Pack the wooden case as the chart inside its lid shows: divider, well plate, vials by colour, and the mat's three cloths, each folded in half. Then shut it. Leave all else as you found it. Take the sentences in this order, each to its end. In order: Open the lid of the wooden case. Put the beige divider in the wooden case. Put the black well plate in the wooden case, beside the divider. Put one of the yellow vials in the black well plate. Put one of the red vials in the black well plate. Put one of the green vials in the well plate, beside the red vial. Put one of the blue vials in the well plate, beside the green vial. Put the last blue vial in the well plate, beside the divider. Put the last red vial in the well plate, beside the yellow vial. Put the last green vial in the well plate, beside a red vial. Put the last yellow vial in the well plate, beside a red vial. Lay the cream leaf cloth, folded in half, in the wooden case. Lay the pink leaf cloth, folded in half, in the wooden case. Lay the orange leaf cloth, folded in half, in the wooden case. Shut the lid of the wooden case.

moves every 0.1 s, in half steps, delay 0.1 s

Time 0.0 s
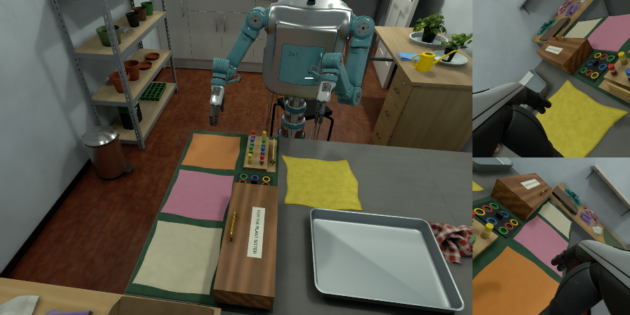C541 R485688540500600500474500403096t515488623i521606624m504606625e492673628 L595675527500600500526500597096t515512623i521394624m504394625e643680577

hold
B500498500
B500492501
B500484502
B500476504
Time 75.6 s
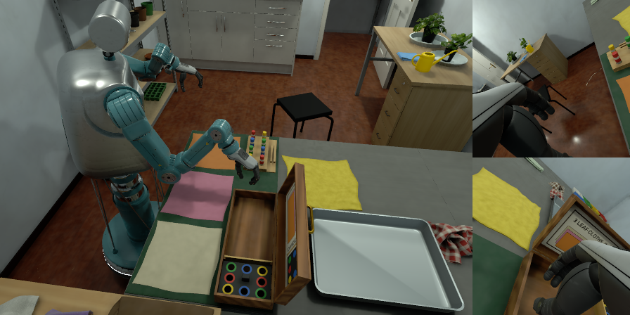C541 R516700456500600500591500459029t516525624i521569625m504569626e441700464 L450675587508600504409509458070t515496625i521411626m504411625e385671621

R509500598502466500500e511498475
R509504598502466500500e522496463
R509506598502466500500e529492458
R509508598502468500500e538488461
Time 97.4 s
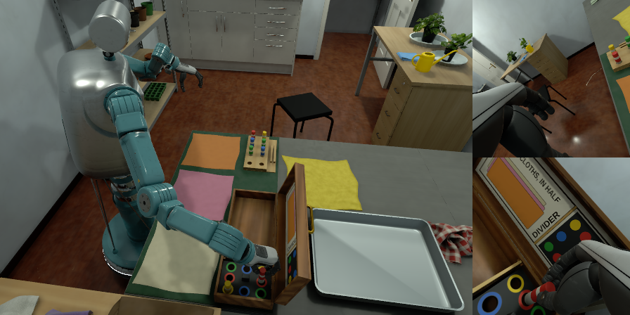C541 R526705363500600500599500513011t515535624i521561625m504560625e447670399 L450675587508600504409509458070t515496625i521411626m504411625e385671621

R500504502
hold
R502504500
R502504500
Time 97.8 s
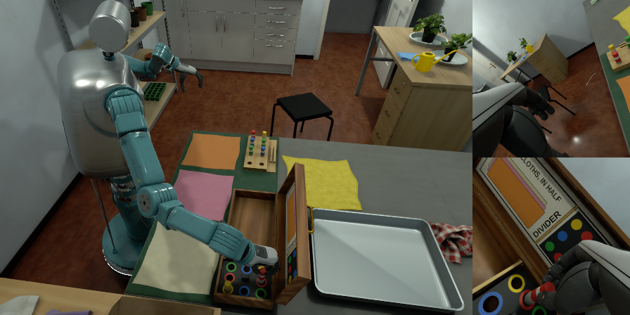C541 R526706363500600500599500513011t515535624i521561625m504560625e447670399 L450675587508600504409509458070t515496625i521411626m504411625e385671621

R500504500
R498506500
R500508500
R500508500
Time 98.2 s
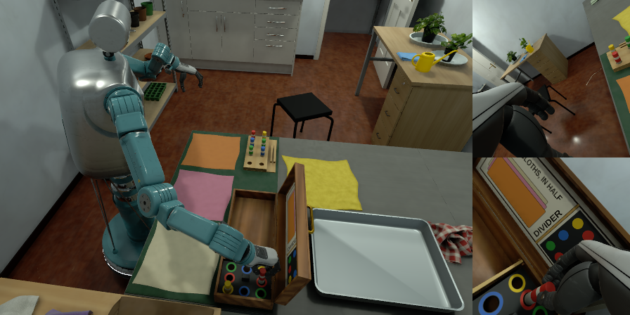C541 R526707363500600500599500514011t515535624i521561625m504560625e447670399 L450675587508600504409509458070t515496625i521411626m504411625e385671621

R500508500
R500510500
R500512500
R500512500
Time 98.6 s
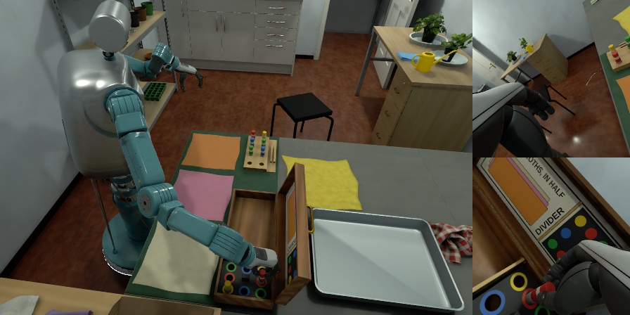C541 R526709363500600500599500513011t515535624i521561625m504560625e447671400 L450675587508600504409509458070t515496625i521411626m504411625e385671621

R500512500
R500512500
R500512500
R500510500
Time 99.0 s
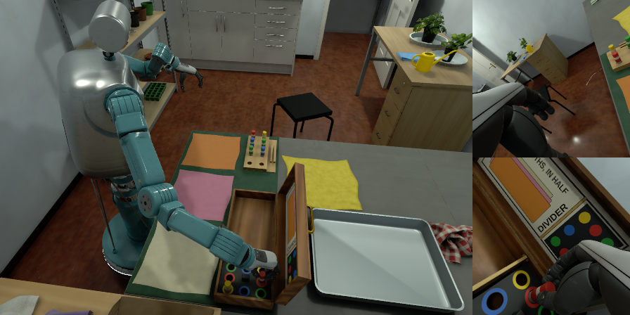C541 R526712363500600500599500514011t515535624i521561625m504560625e447671400 L450675587508600504409509458070t515496625i521411626m504411625e385671621

R500508500
R500508500
R500508500
R500506500
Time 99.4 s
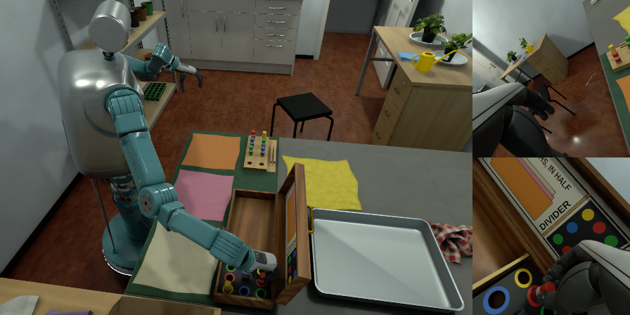C541 R526714363500600500599500513011t515535624i521561625m504560625e447672401 L450675587508600504409509458070t515496625i521411626m504411625e385671621

R500506500
R500506500
hold
R500500500t500512496i500492498
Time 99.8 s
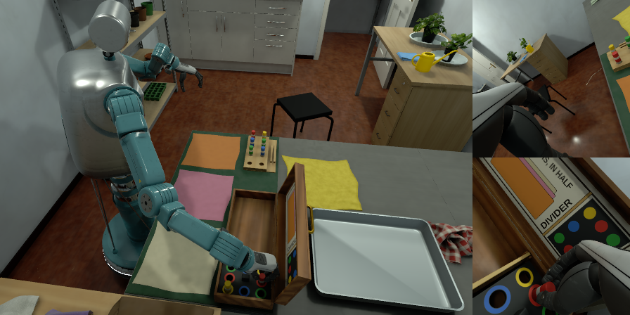C541 R526714363500600500599500513011t515534624i521560625m504560625e447672401 L450675587508600504409509458070t515496625i521411626m504411625e385671621

hold
hold
hold
hold
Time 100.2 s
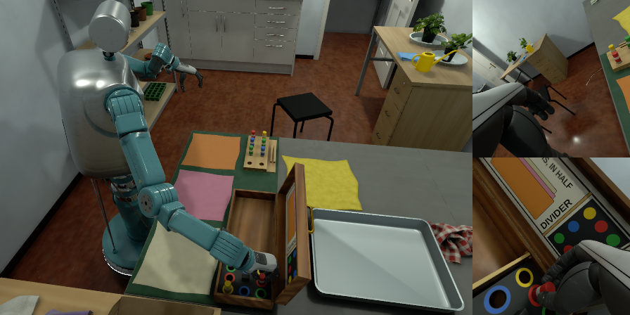C541 R526714363500600500599500513011t515534624i521560625m504560625e447672401 L450676587508600504409509458070t515496625i521411626m504411625e385671621

hold
Rt500507498i500496499m500498499
Rt500501500i500499500m500499500
Rt500499500i500501500m500501500
Rt500499500i500502500m500502500
Rt500498500i500502500m500503500
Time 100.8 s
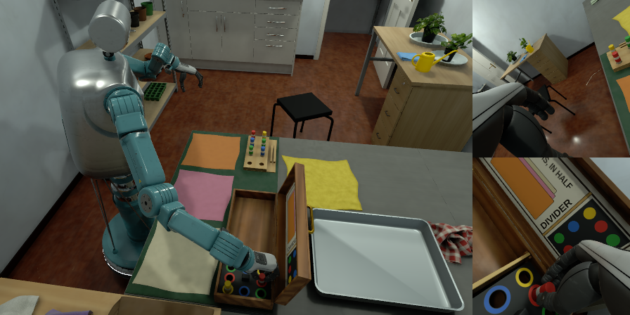C541 R526714363500600500599500513013t515533625i522561626m504561625e447672401 L450675587508600504409509458070t515496625i521411626m504411625e385671621

Rt500498500i500503500m500503500
Rt500493500i500506500m500506500
hold
Rm500503500
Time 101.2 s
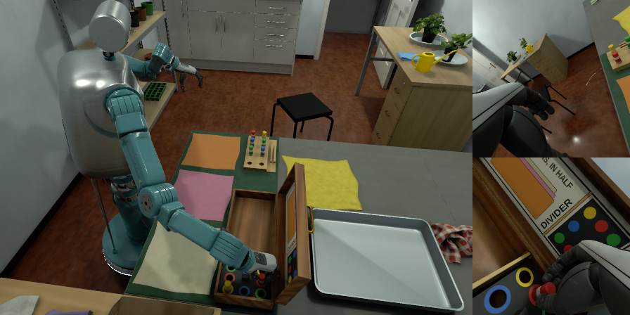C541 R526714363500600500599500513020t514530625i522565626m504565625e447672401 L450675587508600504409509458070t515496625i521411626m504411625e385671621

hold
hold
Rt501500500
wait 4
R500474502
R497450506
